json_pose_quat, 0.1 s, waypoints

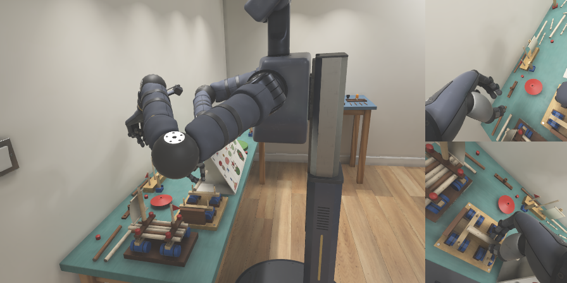R 319 128 141, -32 -3 -95, 94 6 -32, 8, tips 15 35 125, 24 59 125, 6 59 125, -10 43 56, -22 42 51. L 450 231 313, 0 0 -100, -90 43 0, 22, tips 16 -28 125, 24 -64 125, 6 -65 125, -10 -40 66, -22 -39 60. Base. Camera -65 1000 620, 33 -88 -33, -94 -32 -7
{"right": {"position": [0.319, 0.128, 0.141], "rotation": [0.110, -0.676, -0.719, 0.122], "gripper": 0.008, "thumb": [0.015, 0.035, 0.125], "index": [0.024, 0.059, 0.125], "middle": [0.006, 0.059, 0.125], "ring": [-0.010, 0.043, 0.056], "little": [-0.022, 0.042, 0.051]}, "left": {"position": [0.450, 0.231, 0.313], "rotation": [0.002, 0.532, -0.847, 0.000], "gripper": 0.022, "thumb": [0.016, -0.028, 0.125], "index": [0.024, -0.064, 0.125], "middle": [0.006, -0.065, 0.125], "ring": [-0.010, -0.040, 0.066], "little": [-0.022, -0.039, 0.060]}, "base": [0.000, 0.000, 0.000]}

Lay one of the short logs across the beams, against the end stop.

{"right": {"position": [0.297, 0.149, 0.120], "rotation": [0.108, -0.677, -0.718, 0.118], "gripper": 0.000, "thumb": [0.016, 0.048, 0.121], "index": [0.023, 0.053, 0.123], "middle": [0.006, 0.055, 0.123], "little": [-0.021, 0.042, 0.051]}, "left": {"position": [0.449, 0.230, 0.313], "gripper": 0.021, "ring": [-0.010, -0.040, 0.065], "little": [-0.021, -0.039, 0.060]}}
